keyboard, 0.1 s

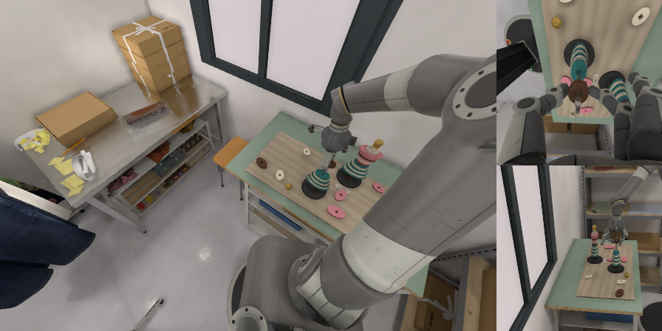R 329 629 445, 13 99 -10, 59 0 81, 32, tips 0 -30 176, 30 95 176, 0 26 177, -30 95 176. Base. Camera 869, 0 83 56, 100 0 0

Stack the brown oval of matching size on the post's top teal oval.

> a1 f10 w1 k2 l3 x15 middle 0 -2 0
